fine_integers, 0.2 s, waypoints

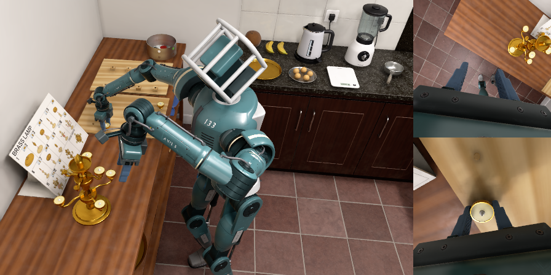R 363 -637 31, 0 0 -100, -67 -74 0, 40. L 469 192 578, 30 -6 -95, -21 -98 0, 55. Base. Camera 608 947 1407, -35 -64 -68, -90 44 4
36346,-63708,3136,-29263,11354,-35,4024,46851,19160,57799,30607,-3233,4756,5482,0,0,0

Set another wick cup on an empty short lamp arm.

36783,-62809,5136,-29247,11365,15,3034,46852,19153,57806,30536,-3336,4627,5482,-4,3,6
